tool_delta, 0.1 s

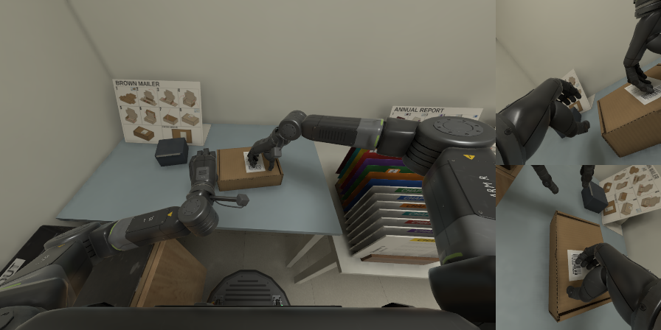R 55 495 425, 11 99 -5, -90 12 42, 52, tips 15 13 124, 21 80 126, 4 81 125, -12 81 122, -27 83 109. L -119 431 366, -8 74 66, 10 67 -74, 51, tips 15 -14 124, 21 -80 125, 4 -80 125, -13 -80 122, -27 -83 109. Base. Head 0 49. Camera 587, 0 75 66, 100 0 0

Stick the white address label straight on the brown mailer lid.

R500496483501500500502t500498500i500503500m500502500r500501500l500501500 L489492499494500500506t500504500i500498500m500497500r500496500l500497500 B500500500
